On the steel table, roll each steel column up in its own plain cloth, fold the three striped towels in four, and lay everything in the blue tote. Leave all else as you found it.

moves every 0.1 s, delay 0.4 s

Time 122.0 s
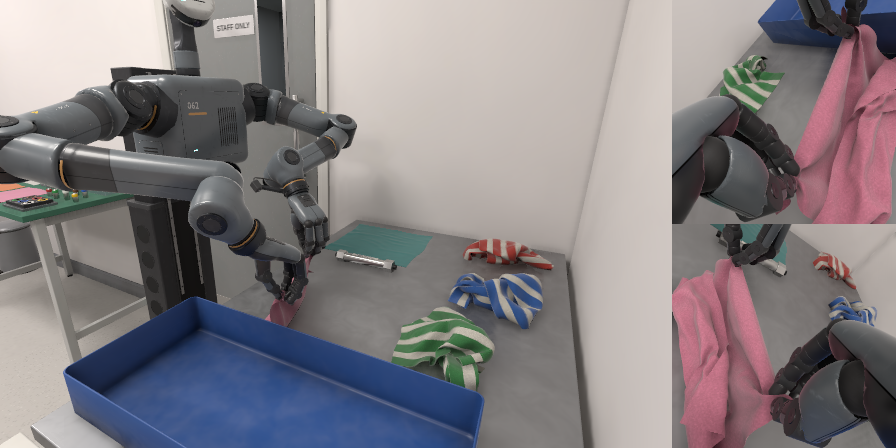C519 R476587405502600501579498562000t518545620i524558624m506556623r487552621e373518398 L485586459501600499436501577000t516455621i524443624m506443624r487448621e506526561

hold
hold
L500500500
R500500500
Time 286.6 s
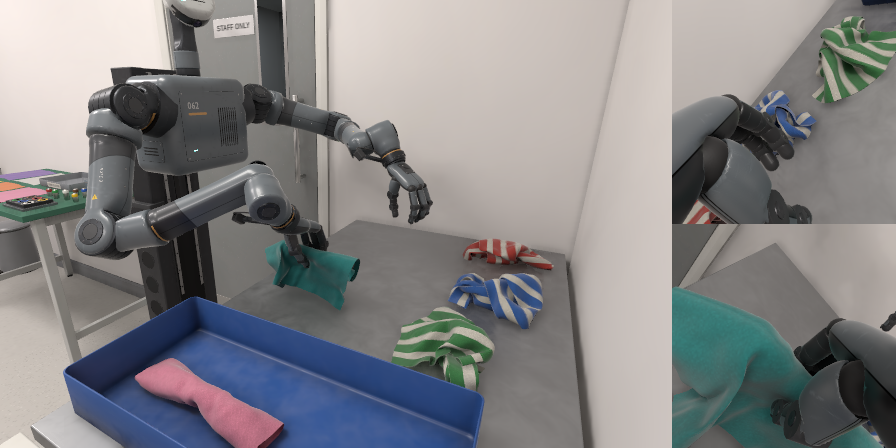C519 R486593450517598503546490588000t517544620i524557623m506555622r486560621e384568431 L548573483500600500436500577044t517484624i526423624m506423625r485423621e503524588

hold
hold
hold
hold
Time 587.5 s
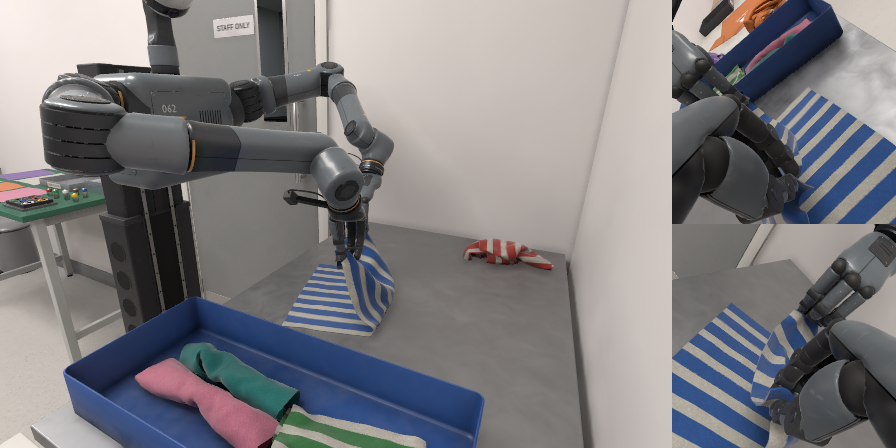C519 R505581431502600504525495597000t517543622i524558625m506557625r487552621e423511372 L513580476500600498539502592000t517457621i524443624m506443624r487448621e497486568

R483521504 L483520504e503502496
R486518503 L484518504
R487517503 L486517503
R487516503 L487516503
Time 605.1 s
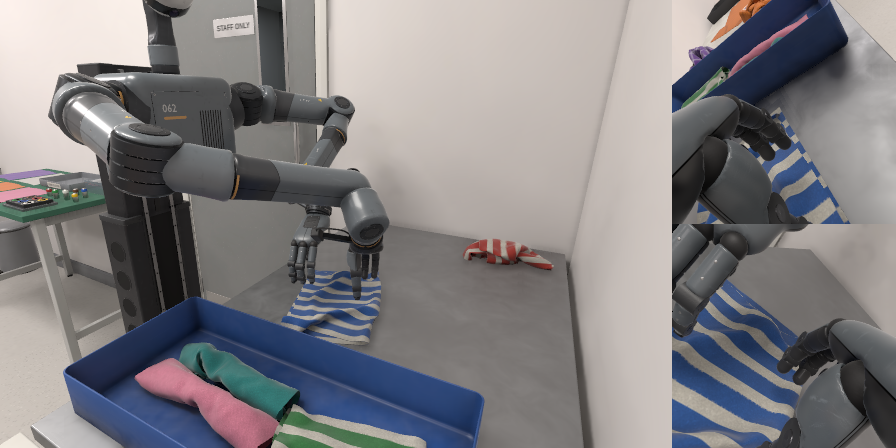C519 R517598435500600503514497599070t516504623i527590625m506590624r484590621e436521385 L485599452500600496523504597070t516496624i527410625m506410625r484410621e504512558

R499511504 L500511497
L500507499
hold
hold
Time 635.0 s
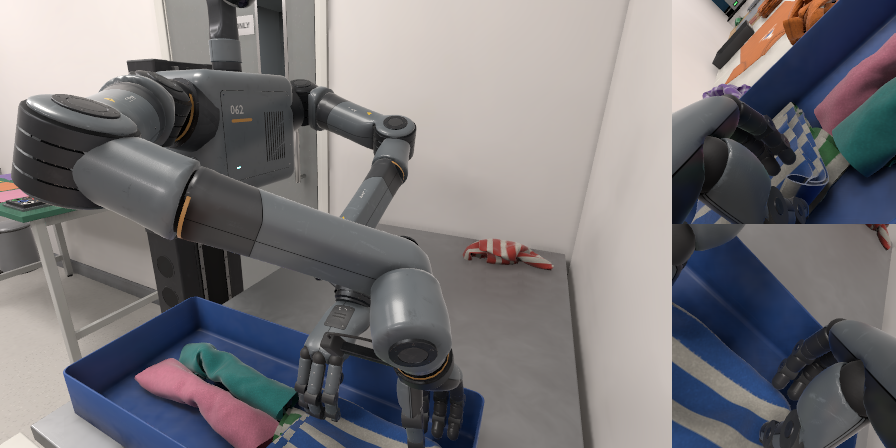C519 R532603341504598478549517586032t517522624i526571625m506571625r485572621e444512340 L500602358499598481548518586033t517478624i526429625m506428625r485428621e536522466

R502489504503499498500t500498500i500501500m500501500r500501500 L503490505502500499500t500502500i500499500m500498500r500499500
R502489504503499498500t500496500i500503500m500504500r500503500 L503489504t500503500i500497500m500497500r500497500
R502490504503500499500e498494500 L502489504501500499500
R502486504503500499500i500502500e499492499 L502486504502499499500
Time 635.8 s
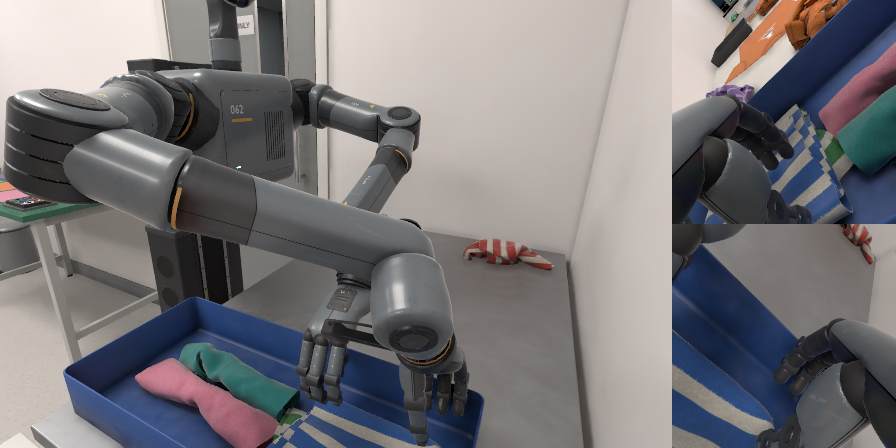C519 R533597344507598484549511587046t516515624i526578625m506578625r485578621e442510340 L502596361501599483548514587046t516484624i526422625m506422625r485422621e539517468

R495475500502500499500 L496475500
R494473500 L495473500
R494473499501500499500 L494473500
R495473499502500499500 L494473500
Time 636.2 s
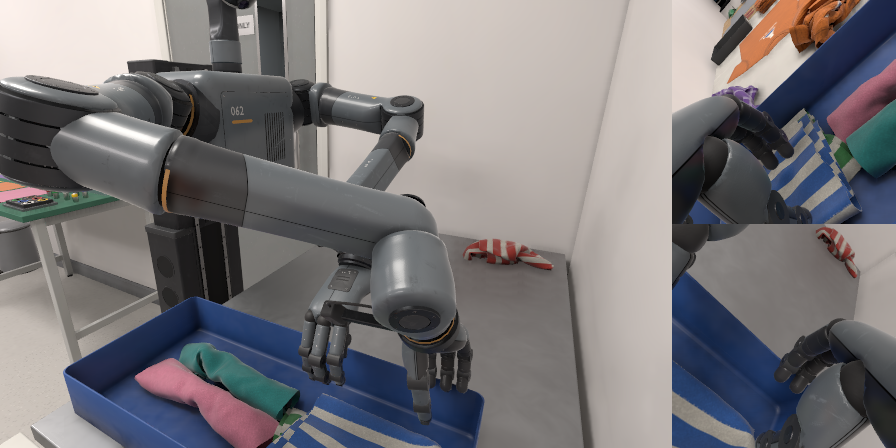C519 R534588345510599490547504588048t516515624i526578625m506579625r485579621e439506339 L502587363502599486548511587047t516485624i526421625m506421625r485421621e541508468

R495476499 L495475500
R497485500 L497484499
R499495500 L498495500
hold
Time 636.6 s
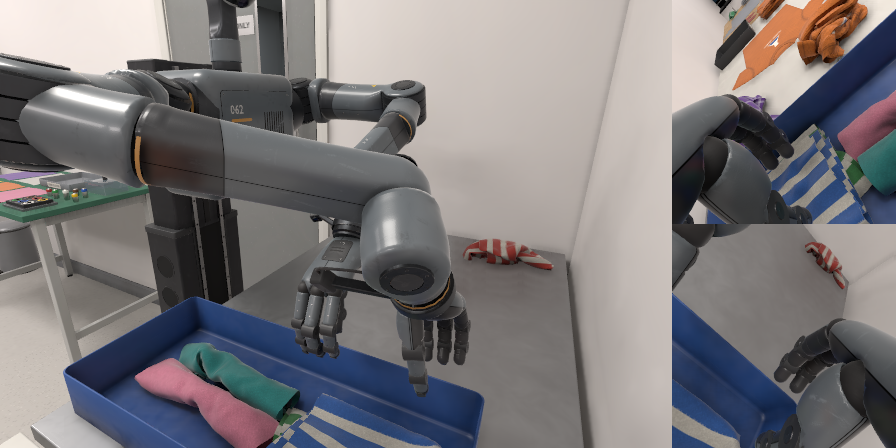C519 R532576345512599492548501588048t516515624i526578625m506579625r485579621e434502338 L500575362502599486548511587047t516485624i526421625m506421625r485421621e542501469

R501500500
hold
hold
hold
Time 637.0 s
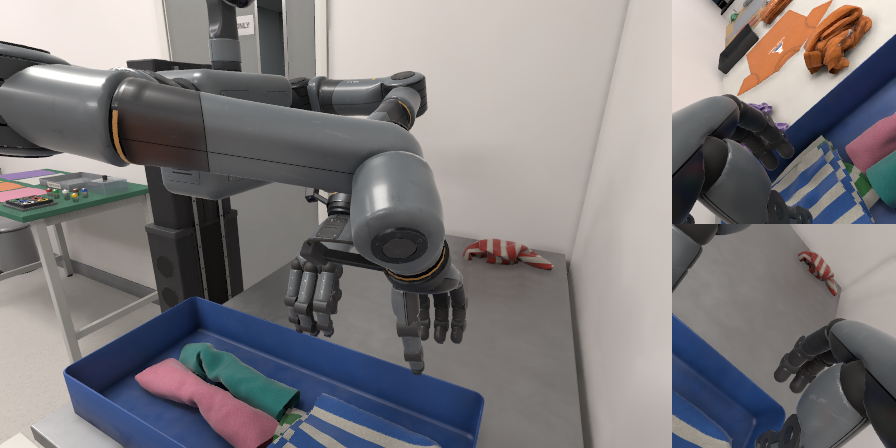C519 R531571345512599493548500588048t516515624i526578625m506579625r485579621e433500338 L499570362502599487548511587047t516485624i526421625m506421625r485421621e542499469

R500499501
hold
hold
hold
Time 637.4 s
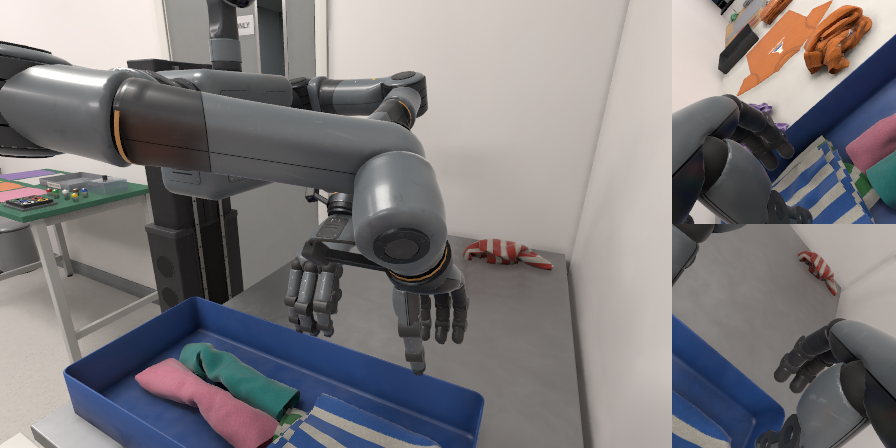C519 R531571345512599493548500588048t516515624i526578625m506579625r485579621e433500338 L499570362502599487548511587047t516485624i526421625m506421625r485421621e542499469

R502497504501500500500 L507498514501497501500
R504495509502501500500i500501500r500501500 L515497527501494501500
R505494512503502500500 L519497533501493501500e516496532
R506493513503502500500 L518498534502493502500
R505494512502502501500 L518498532502493502500
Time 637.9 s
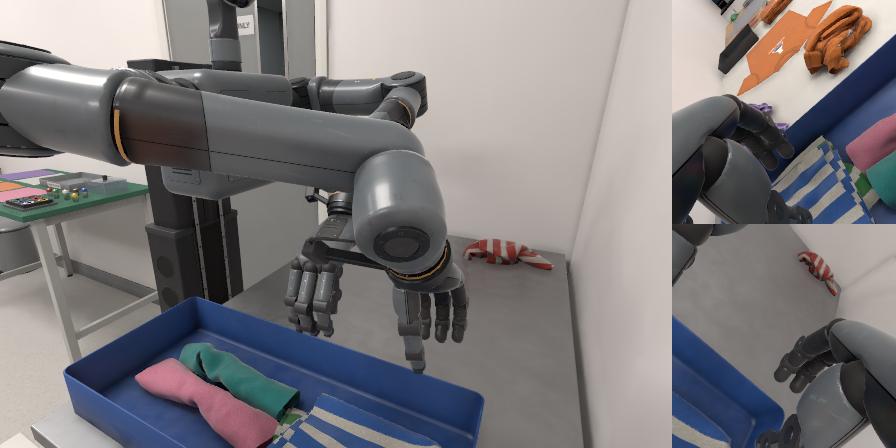C519 R531570345512599494548500588048t516515624i526578625m506579625r485579621e433500338 L500570364502599487547510588047t516485624i526421625m506421625r485421621e543499471

R505495511502501501500t500499500e504495501 L517499531502493502500
R505496511503501500500 L518499531502493502500
R506495512503502500500 L518499532502493502500
R506496513502502500500 L518499532502493501500
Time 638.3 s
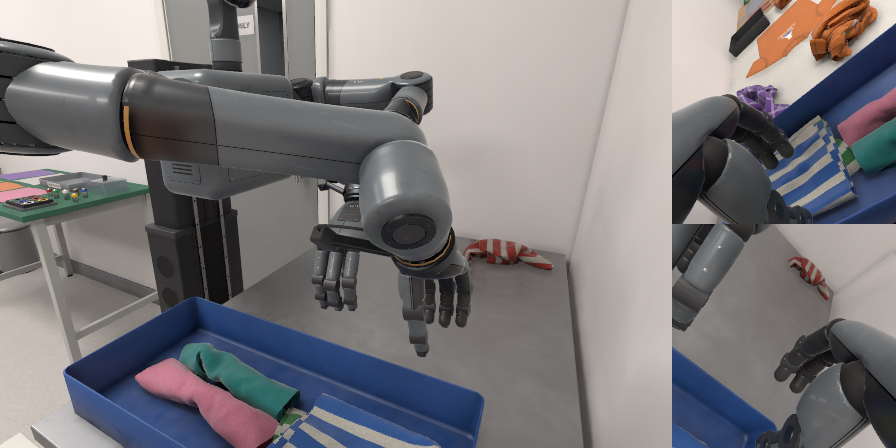C519 R533568351511599497550497586048t516514624i526579625m506579625r485579621e434500338 L507568379501599489537510593047t516485624i526421625m506421625r485421621e549498486

R506497513502502500500m500501500r500501500 L517499531502493501500
R505498513503502500500 L517500531502493502500e501494534
R506499513 L518500531502493502500e499493534
R506500514502502500500 L518501531502493501500e498495535
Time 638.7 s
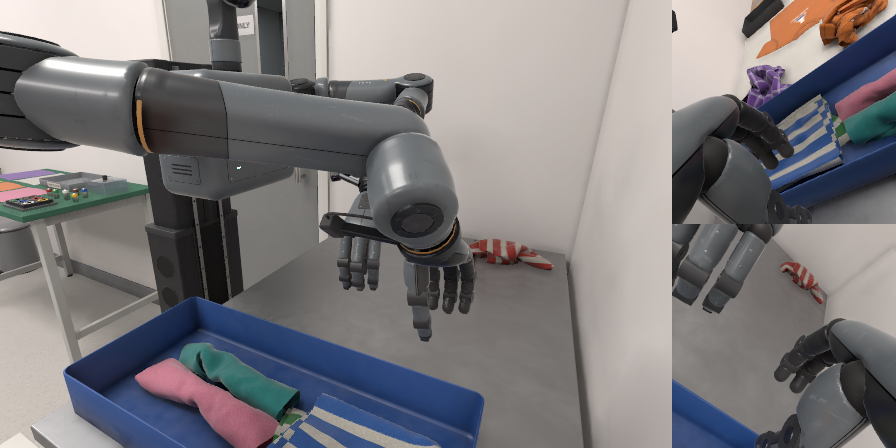C519 R536566356511599501552494585049t516514624i526579625m506579625r485579621e436499339 L515568393500600491526509596047t516485624i526421625m506421625r485421621e552498501

R506500515502502501500 L518502531501492500500e496497535
R506500515502502500500 L520502530501491500500
R507500515501502500500 L521503529501491500500
R507500515501502500500 L522504528501491500500
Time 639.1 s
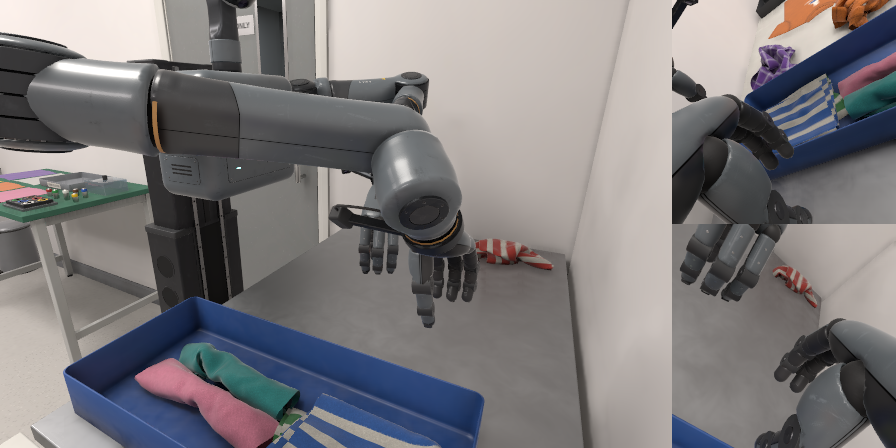C519 R538565361511599503554491584049t516514624i526579625m506580625r484580621e437499339 L522568405498600493517507598047t516485624i526421625m506421625r485421621e552497513

R507500515501502500500 L523505527501491500500
R507501516502503500500 L524505527501491500500
R507501517502503500500 L524506527501491500500
R507501517 L525507527501491500500
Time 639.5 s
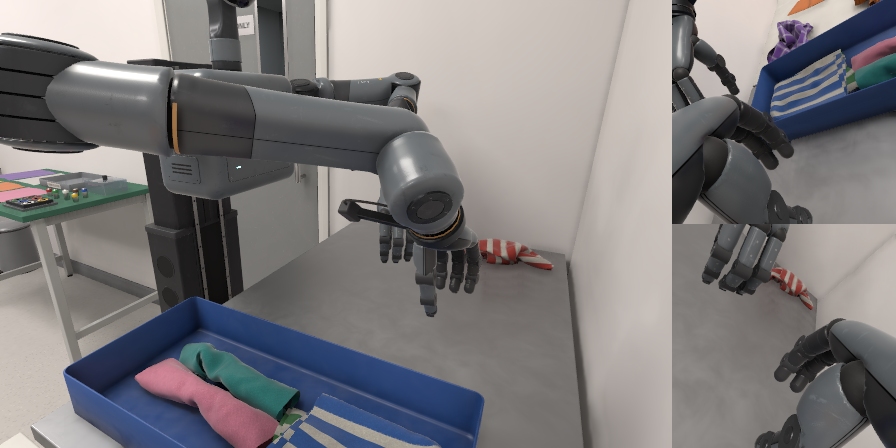C519 R541566369510599506557490581049t516514624i526579625m506580625r484580621e440499339 L531569419499600494502506600047t516485624i526421625m506421625r485421621e548496531

R507501516501502499500 L526507527501490500500
R507501517502503499500e507499501 L526507527501490500500
R507501517e508496502 L525506526500491500500
R507501517501502500500e509498502 L525507526500491500500
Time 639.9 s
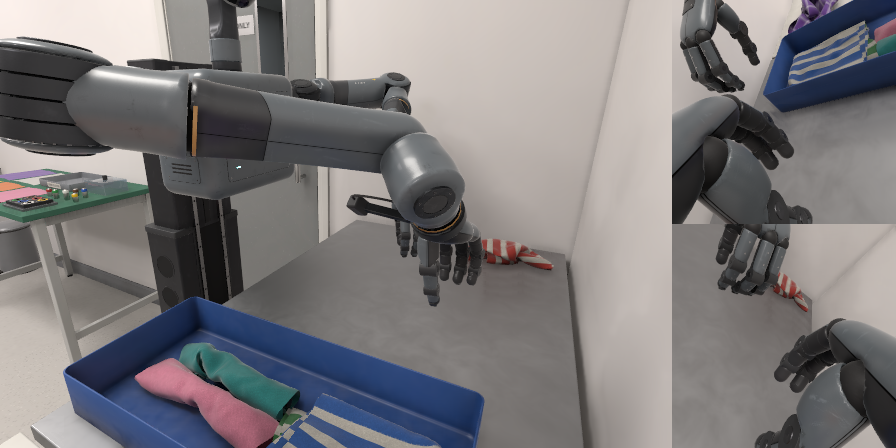C519 R544566375510599507560488579049t516514624i526579625m506580625r484580621e442500339 L540571430500600494490506599047t516485624i526421625m506421625r485421621e544496540

R507502518502502500500 L525508527501491500500
R508501518502502500500 L524506527501491500500
R507501518501503500500 L523506527501491500500
R507501518501503500500 L522506527501491500500
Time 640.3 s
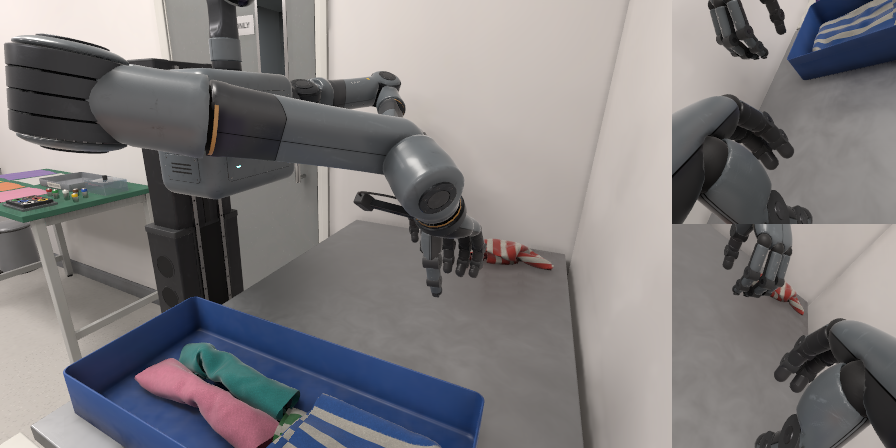C519 R547567382511599509562486577049t516514624i526579625m506580625r484580621e445499340 L551574441500600495476505597047t516485624i526421625m506421625r485421621e539494550

R507502518502502500500 L521505528501491500500
R507502519502502499500 L520505529500491500500
R507502518501502499500 L519504530500490500500
R507501519501502499500e511495504 L518504531500489499500
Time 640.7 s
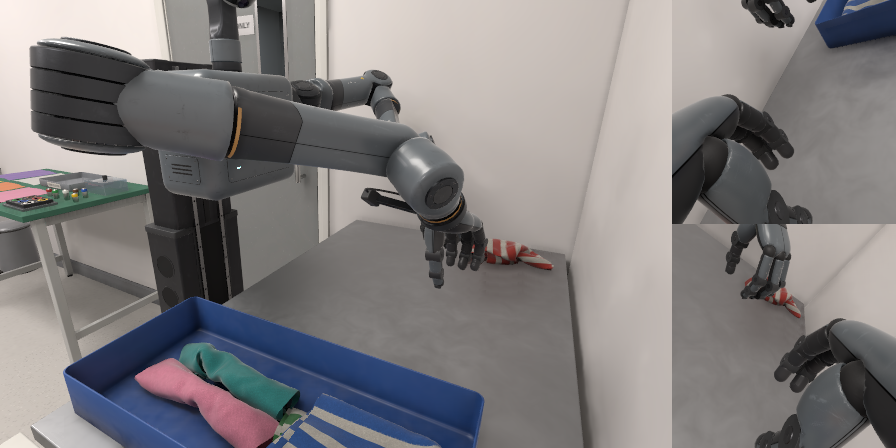C519 R551567390511599511565485574049t516514624i526579625m506580625r484580621e449500341 L562577453501600496463504593047t516485624i526421625m506421625r485421621e533493557

R506501519501503499500 L517503531500489499500
R506502519501503499500 L516503532500489499500
R506503519501502499500 L515503532499488499500
R506503520501502499500 L514503532499488499500
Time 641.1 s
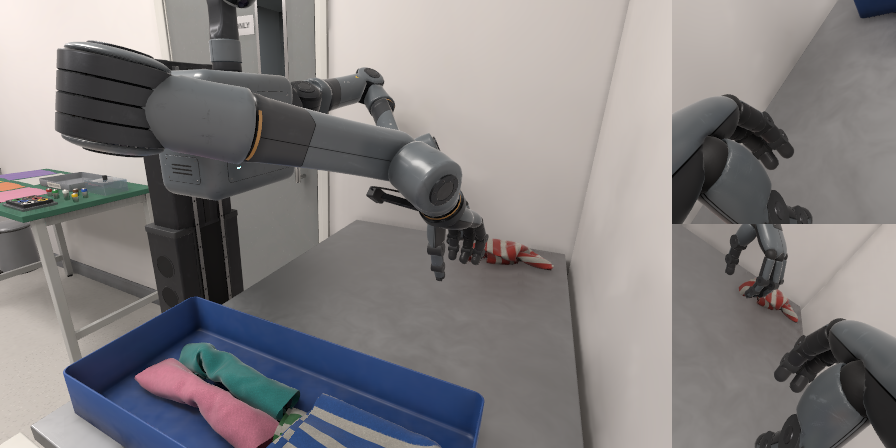C519 R554568399512598513568482572049t516514624i526579625m506580625r484580621e455500343 L571579468502600496448504585047t516485624i526421625m506421625r485421621e525490563

R506503520501502499500 L514503532499488499500
R506503520501503499500 L513503532499488499500
R505504520501503499500 L513503533499488499500
R505503522501502498500 L511502534499488499500
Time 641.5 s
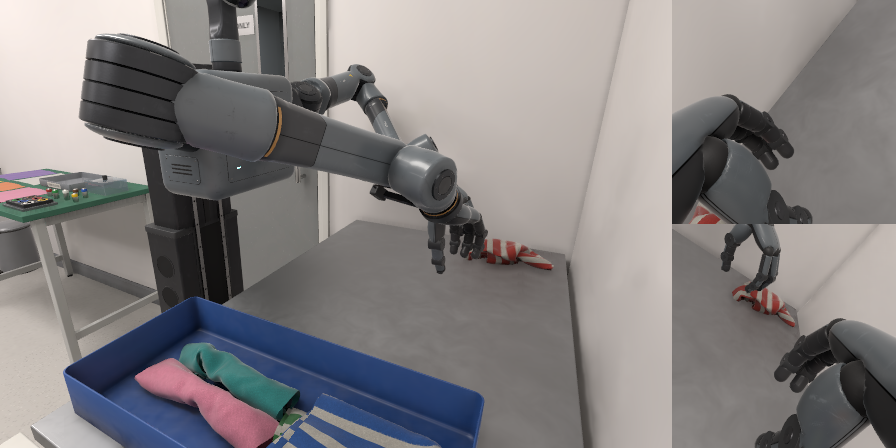C519 R557569407513598514570481569049t516514624i526579625m506580625r484580621e458499345 L577581480504600496435505576047t516485624i526421625m506421625r485421621e520489566

R505504522501502498500 L511503534500488499500
R505503522501503498500 L511502534500489499500
R505504521 L511502534499488499500
R505504521501502499500 L509502535499488499500
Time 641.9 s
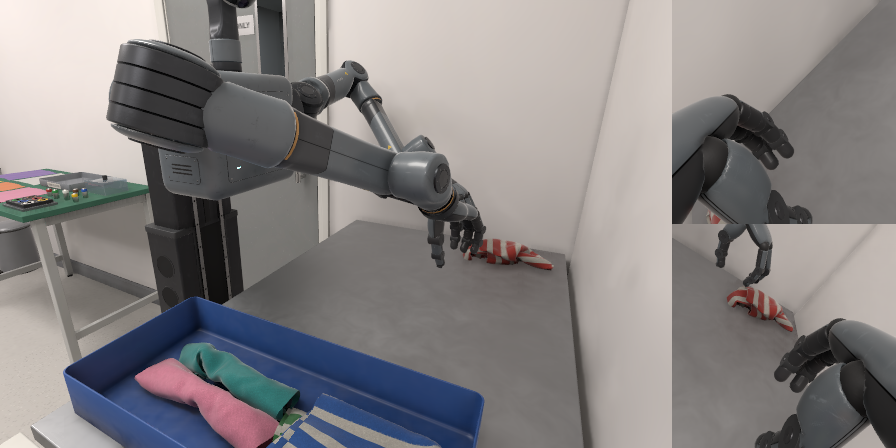C519 R559570416515598514572479566049t516514624i526579625m506580625r484580621e463500347 L582582495506600495423508563047t516485624i526421625m506421625r485421621e514486569

R505503521501503499500 L509501533499489499500
R503501513 L505501520499493500500
R501501504
hold
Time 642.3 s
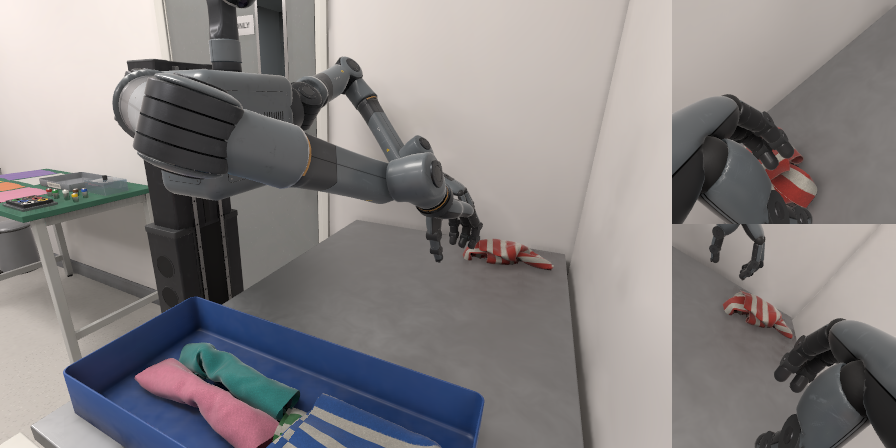C519 R561572425517597515574477564049t516514624i526579625m506580625r484580621e467507349 L587583510509600496413509548047t516485624i526421625m506421625r485421621e510483570

hold
hold
hold
L503500499502507499500t500501500i500499500m500499500r500499500
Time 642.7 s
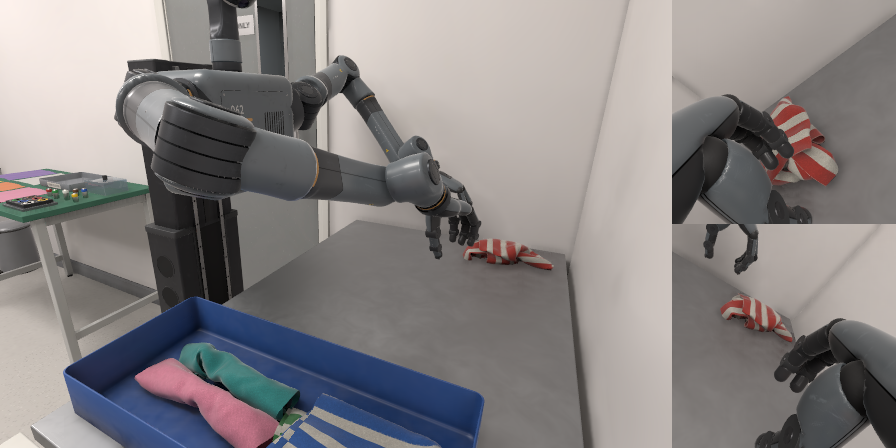C519 R562573430518597515575477562049t516514624i526579625m506580625r484580621e469512351 L589583517509599496409510541047t516485624i526421625m506421625r485421621e508482571

L506500497503514498500t500502500
L506501496503515498500
L505503497503513499500r500499500
L504503497503513499500i500499500m500499500
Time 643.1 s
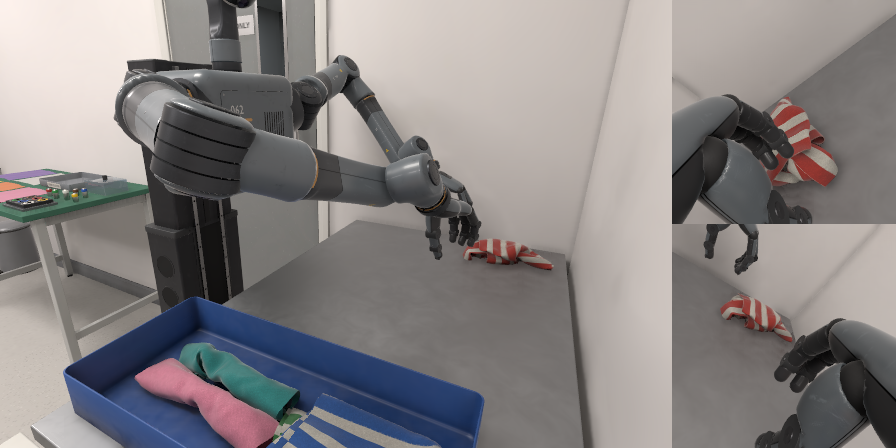C519 R562573430518597515575476562049t516514624i526579625m506580625r484580621e469513351 L589583517509599497411510544047t516485624i526421625m506421625r485421621e508482571

L505504497503515499500
L506505496503517498500t500501500i500499500m500499500r500499500
L506506496503517498500i500499500
L506507496504517498500i500499500m500499500r500499500e512501492
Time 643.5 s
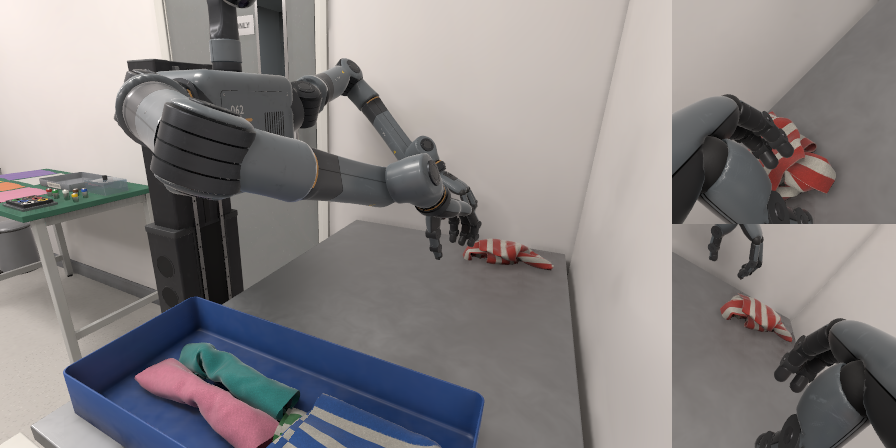C519 R562573430518597515575476562049t516514624i526579625m506580625r484580621e469513351 L591584515511599500421509560049t516487624i527421625m506420625r484420621e510484571

L506507497504517498500i500499500r500499500e515499490
L507506495504517497500t500501500i500499500m500499500r500499500
L506510496504517498500i500499500m500499500r500499500
L506510496504517499500t501502500i500499500m500499500r500499500
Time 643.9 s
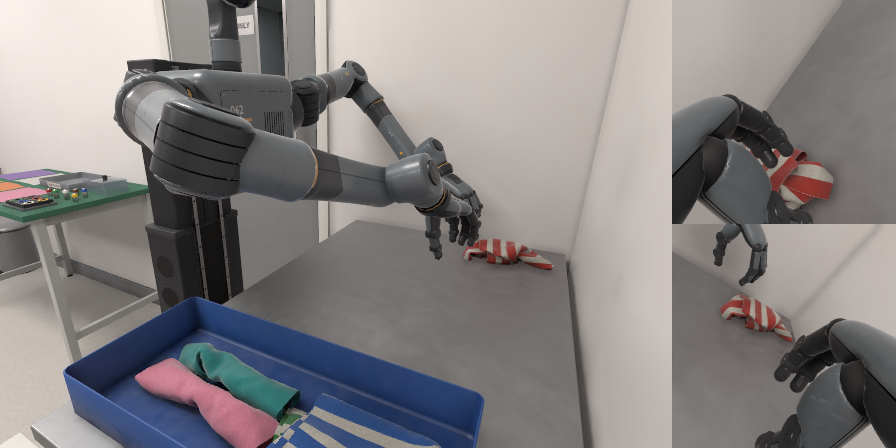C519 R562573430518597515575476562049t516514624i526579625m506580625r484580621e469513351 L594587514513599502441506580051t516487624i527419625m506419625r484419621e516486568

L506510496504517498500i500499500r500499500e515506490
L506510496504516498500i500499500m500499500r500499500e513510492
L505511497504516499500t500501500i500499500r500499500e514511491
L506511497504515499500e514510490
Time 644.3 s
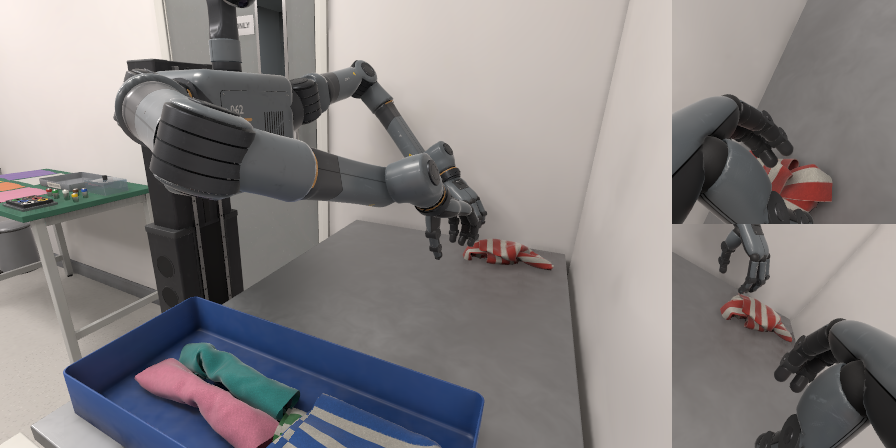C519 R562573430518597515575476562049t516514624i526579625m506580625r484580621e469512351 L597590512516599504461503592053t516488624i527419625m506418625r484418621e521486565

L506513497502511498500
L506515497501506498500
L506518498500504498500
L507520498500505498500
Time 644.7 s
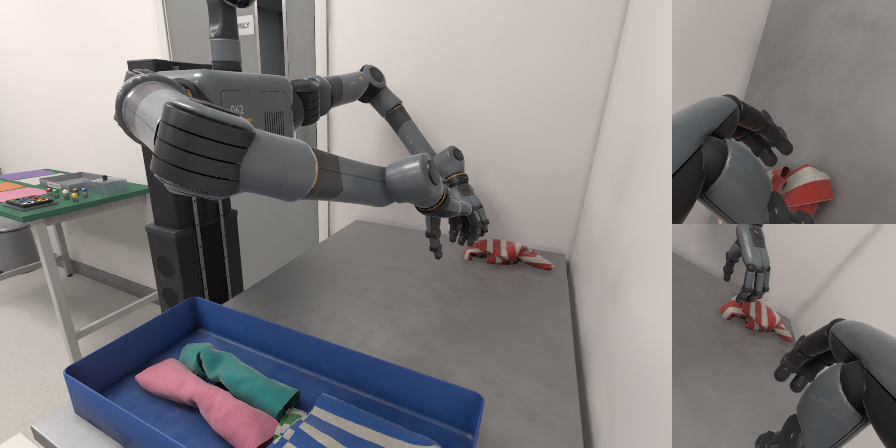C519 R562573430518597515575476562049t516514624i526579625m506580625r484580621e469512351 L599594511519598505485498599055t517489624i527418625m506418625r484417621e528490561

L507522498500505498500
L506520498500504499500
L503512499
hold
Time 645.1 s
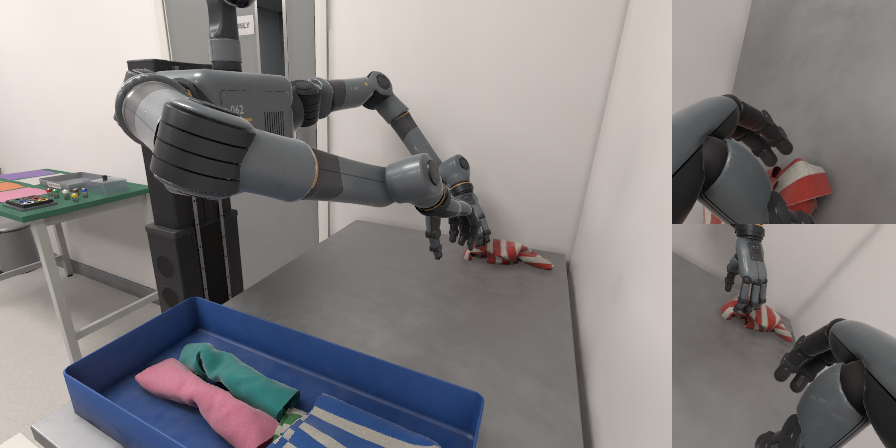C519 R562573430518597515575476562049t516514624i526579625m506580625r484580621e469513351 L602602510522597504495497600055t517489624i527417625m506417625r484417621e532495557

R499499500
hold
hold
hold
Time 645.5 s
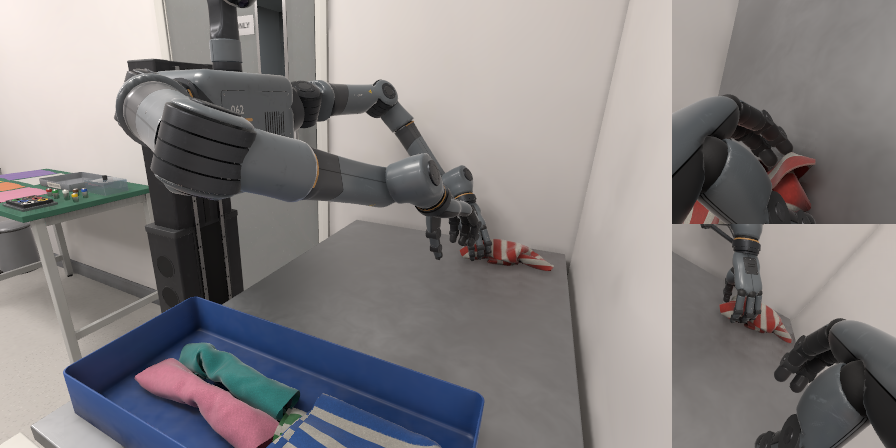C519 R563573430518597515575476562049t516514624i526579625m506580625r484580621e469512351 L605609509523597503500497600055t517489624i527417625m506417625r484417621e536501554

L501499500
L501499500
hold
hold
L500500499t500499500m500501500r500503500
